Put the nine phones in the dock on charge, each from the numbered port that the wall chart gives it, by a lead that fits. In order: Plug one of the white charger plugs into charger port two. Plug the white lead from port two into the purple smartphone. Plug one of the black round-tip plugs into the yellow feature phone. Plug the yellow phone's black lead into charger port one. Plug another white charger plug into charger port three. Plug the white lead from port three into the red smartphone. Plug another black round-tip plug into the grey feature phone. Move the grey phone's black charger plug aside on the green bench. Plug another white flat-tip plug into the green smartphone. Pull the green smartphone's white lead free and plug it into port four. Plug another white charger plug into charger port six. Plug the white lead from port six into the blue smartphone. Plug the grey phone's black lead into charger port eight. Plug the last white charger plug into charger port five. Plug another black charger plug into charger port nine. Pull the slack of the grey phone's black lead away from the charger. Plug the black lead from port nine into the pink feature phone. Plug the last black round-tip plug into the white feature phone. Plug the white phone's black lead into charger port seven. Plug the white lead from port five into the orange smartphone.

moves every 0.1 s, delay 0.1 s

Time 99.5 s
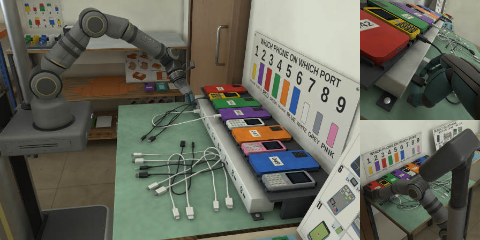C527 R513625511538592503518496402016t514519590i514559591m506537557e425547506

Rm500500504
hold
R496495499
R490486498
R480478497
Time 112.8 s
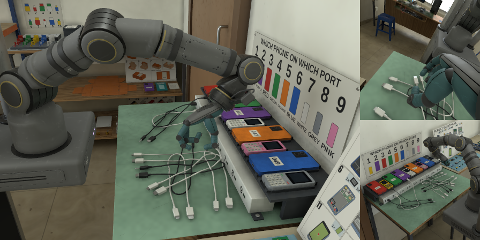C527 R512597388500593463400500499016t514520590i514559591m506537562e463535399

R491500493 B509506500
R489500491 B510506500
R489500491 B510506500
R490500492 B508505500
R493500494 B506503500
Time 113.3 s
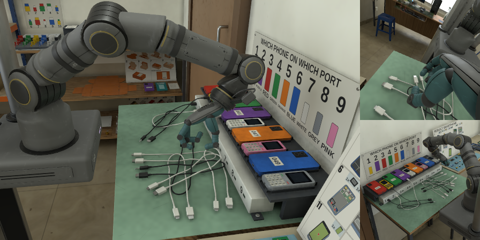C527 R512597389500593463400500499016t514520590i514559591m506537562e464532401

hold
hold
R499499499
hold
hold
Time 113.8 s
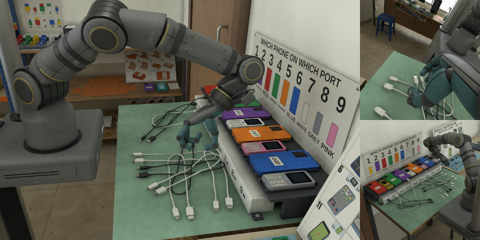C527 R512597388500593463400500499016t514520590i514559591m506537562e464531401

R501501500
R507508499500498500500
R515518499500496500500
R524528499500494500500
R531535498500493500500
R534538498500492500500
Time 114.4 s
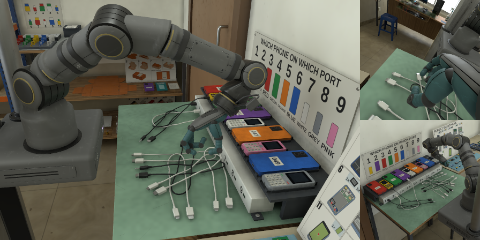C527 R517603388502593463400500495016t514520590i514559591m506537562e470539402

R534539498500491500500
R530535498499492499500
R525529498499493499500
R516519499
hold
